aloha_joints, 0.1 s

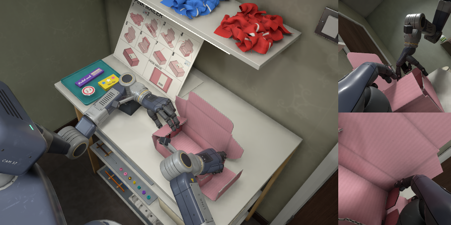R joints 43 65 -87 113 22 -87 72, 515 -141 62, 19 -3 -98, 97 -15 19, 96, tips 14 -12 122, 23 106 124, 6 106 126, -10 40 66, -22 39 60. L joints 14 39 -9 62 94 -96 -79, 526 54 90, 1 -77 -64, -1 64 -77, 76, tips 15 0 124, 24 -91 125, 6 -92 125, -10 -40 66, -21 -39 60. Torso joints 462. Base. Camera 47 -382 925, 48 44 -76, 71 -70 4
[0.243, 0.686, -0.149, 1.084, 1.638, -1.674, -1.383, 0.80, 0.015, 0.000, 0.124, 0.024, -0.091, 0.125, 0.006, -0.092, 0.125, -0.010, -0.040, 0.066, -0.021, -0.039, 0.060, 0.744, 1.142, -1.524, 1.964, 0.380, -1.527, 1.257, 1.00, 0.014, -0.012, 0.122, 0.023, 0.106, 0.124, 0.006, 0.106, 0.126, -0.010, 0.040, 0.066, -0.022, 0.039, 0.060, 0.462, 0.000, 0.000, 0.000]

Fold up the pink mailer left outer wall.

[0.220, 0.682, -0.148, 1.090, 1.643, -1.648, -1.380, 0.64, 0.016, -0.004, 0.124, 0.024, -0.092, 0.125, 0.007, -0.092, 0.125, -0.010, -0.040, 0.067, -0.021, -0.039, 0.060, 0.742, 1.133, -1.520, 1.931, 0.435, -1.518, 1.234, 0.91, 0.015, -0.008, 0.123, 0.023, 0.106, 0.124, 0.007, 0.088, 0.128, -0.010, 0.040, 0.066, -0.021, 0.039, 0.060, 0.461, 0.000, 0.000, 0.000]
